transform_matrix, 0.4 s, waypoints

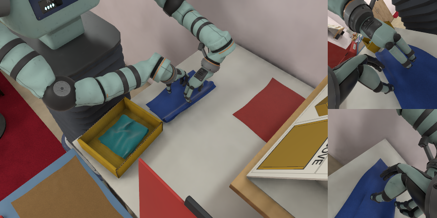R 376 180 35, 0 0 -100, 13 99 0, 50, tips 12 8 105, 18 70 105, 3 71 105. L 450 194 41, 0 0 -100, 5 100 0, 49, tips 12 -8 105, 18 -70 105, 3 -70 106. Base. Camera 773 -317 780, -40 43 -81, 74 67 -1
right matrix: -0.992 0.128 -0.002 0.376 0.128 0.992 -0.002 0.180 0.002 -0.002 -1.000 0.035; gripper: 0.050; thumb: 0.012 0.008 0.105; index: 0.018 0.070 0.105; middle: 0.003 0.071 0.105
left matrix: -0.999 0.054 -0.001 0.450 0.054 0.999 0.000 0.194 0.001 0.000 -1.000 0.041; gripper: 0.049; thumb: 0.012 -0.008 0.105; index: 0.018 -0.070 0.105; middle: 0.003 -0.070 0.106
base: 0.000 0.000 0.000

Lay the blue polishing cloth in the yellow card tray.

right matrix: -0.991 0.130 0.000 0.376 0.130 0.991 -0.001 0.185 0.000 -0.001 -1.000 0.031
left matrix: -0.998 0.064 0.002 0.449 0.064 0.998 -0.003 0.182 -0.002 -0.003 -1.000 0.031; middle: 0.003 -0.071 0.106
